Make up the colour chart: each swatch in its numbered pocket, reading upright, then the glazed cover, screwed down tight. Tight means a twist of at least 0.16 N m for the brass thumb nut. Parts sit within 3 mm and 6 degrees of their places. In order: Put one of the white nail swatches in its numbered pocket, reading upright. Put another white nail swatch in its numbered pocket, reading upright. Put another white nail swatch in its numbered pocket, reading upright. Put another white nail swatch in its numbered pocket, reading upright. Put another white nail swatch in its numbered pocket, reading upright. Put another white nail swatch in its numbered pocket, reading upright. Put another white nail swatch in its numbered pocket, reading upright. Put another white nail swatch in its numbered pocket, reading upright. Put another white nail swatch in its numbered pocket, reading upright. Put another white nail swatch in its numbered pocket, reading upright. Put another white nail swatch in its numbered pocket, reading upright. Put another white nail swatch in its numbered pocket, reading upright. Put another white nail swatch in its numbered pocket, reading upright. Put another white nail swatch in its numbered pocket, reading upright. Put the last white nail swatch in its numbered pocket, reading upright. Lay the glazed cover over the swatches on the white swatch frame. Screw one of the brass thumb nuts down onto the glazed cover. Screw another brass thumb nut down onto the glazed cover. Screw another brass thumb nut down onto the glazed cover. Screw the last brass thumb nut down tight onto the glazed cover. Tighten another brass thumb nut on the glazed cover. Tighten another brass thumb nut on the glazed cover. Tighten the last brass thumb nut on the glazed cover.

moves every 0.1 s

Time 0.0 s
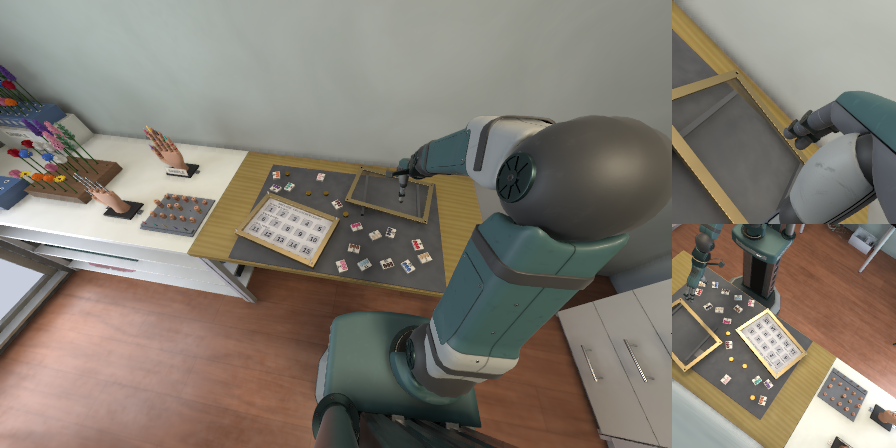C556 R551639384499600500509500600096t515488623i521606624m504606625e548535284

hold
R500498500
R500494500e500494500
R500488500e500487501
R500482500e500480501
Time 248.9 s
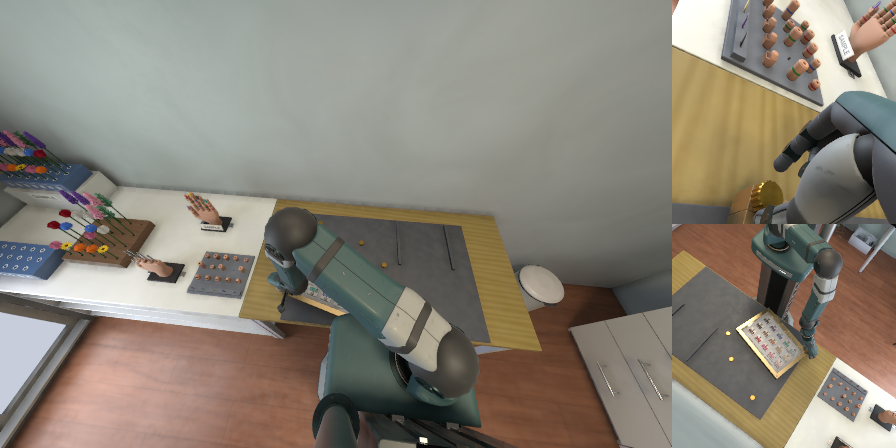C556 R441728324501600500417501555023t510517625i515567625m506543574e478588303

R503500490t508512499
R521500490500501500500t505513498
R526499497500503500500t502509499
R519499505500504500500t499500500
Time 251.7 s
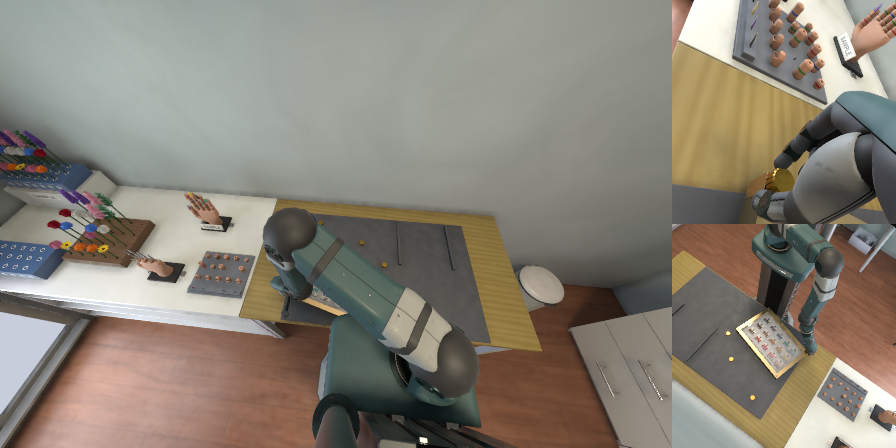C556 R446728321500600500417500556013t517530624i515571626m506543574e479587303

R515501509500504499500t498497501
R513501510500503499500i500492499
R498501511i500490499
R479500510500499500500i500491499
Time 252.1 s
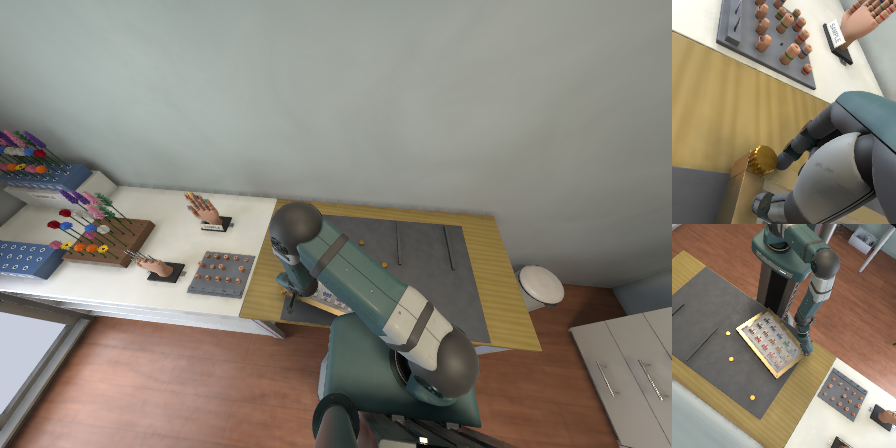C556 R449728325500600500419500559014t516527625i515568626m506543574e481588306

R474500504500497500500i500497500
R481500495500496500500i500501500
R485499491500496501500
R488499490500497501500t506508499i500502500
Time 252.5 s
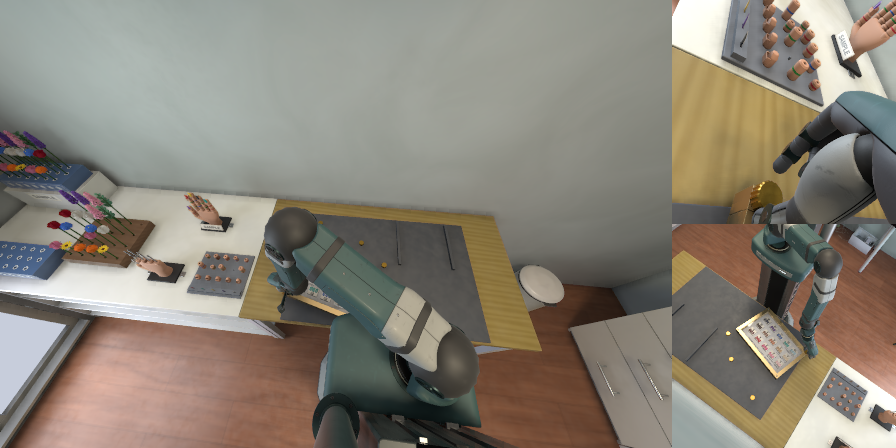C556 R441728324501600500417501555022t511518625i515566625m506543574e478588303

R503500490t506512498
R521500490500501500500t504513498
R526499497500503500500
R519499505500504501500t499500500
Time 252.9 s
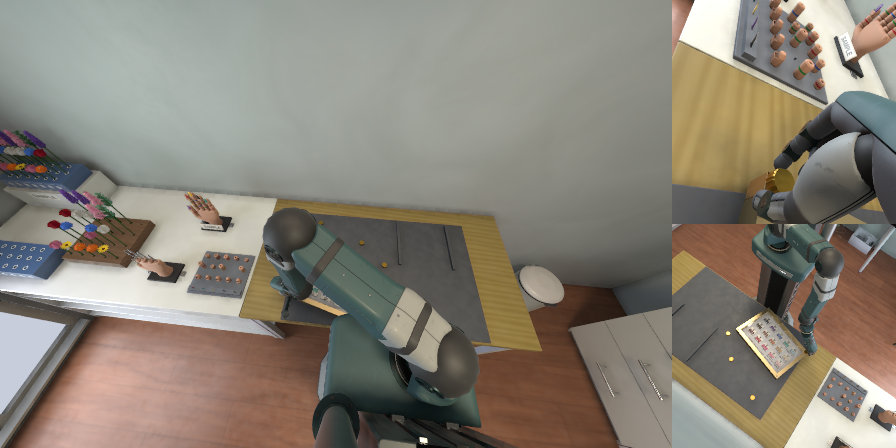C556 R446728321500600500417500555012t517530624i515571626m506543574e479587303

R514501511500504500500t498497501
R513501513500504499500t498496501i500492499
R510500509i500491498
R504500504i500493499
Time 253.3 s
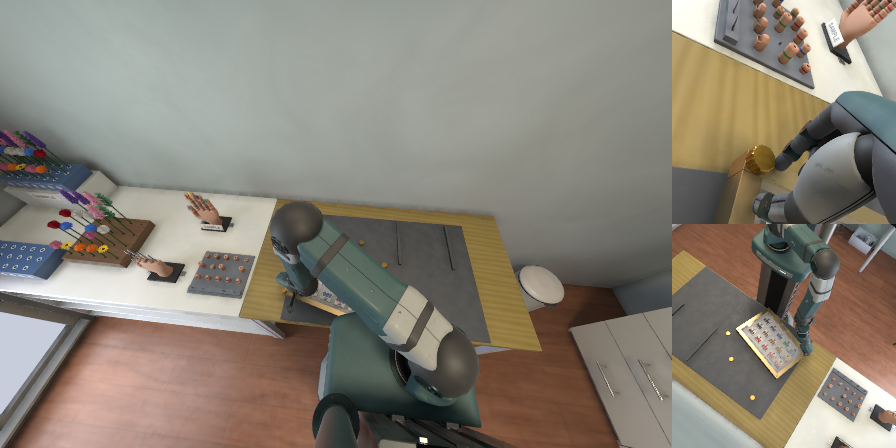C556 R450728325500600500420500559013t515527625i515567625m506543574e481587306

R501500501500501500500i500499500
hold
Ri500502500
R500500500
